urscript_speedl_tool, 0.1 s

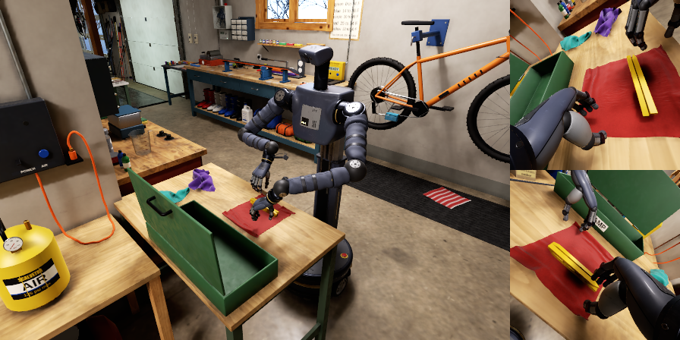R 23 849 1408, 0 100 -6, -60 -5 -80, 41, tips 15 19 125, 21 75 126, 4 75 126, -13 75 122, -28 77 109. L 22 865 1178, 8 99 8, 91 -4 -40, 47, tips 15 -17 124, 21 -78 125, 4 -81 125, -13 -79 122, -28 -80 110. Base. Camera 926, -1 46 89, 100 2 0

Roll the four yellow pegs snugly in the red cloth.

speedl(in_tool([-0.011, -0.010, -0.006, 0.00, 0.00, 0.00]), a=5) # right
rq_move(144) # right
set_thumb([0.000, 0.000, 0.000]) # right
set_index([0.000, 0.000, 0.000]) # right
set_middle([0.000, 0.000, 0.000]) # right
set_ring([0.000, 0.000, 0.000]) # right
set_little([0.000, 0.000, 0.000]) # right
speedl(in_tool([0.091, 0.089, -0.015, 0.14, -0.07, -0.60]), a=5) # left
rq_move(117) # left
set_thumb([0.000, 0.000, 0.000]) # left
set_index([0.000, 0.000, 0.000]) # left
set_middle([0.000, 0.000, 0.000]) # left
set_ring([0.000, 0.000, 0.000]) # left
set_little([0.000, 0.000, 0.000]) # left
set_base([0.000, 0.000, 0.00])
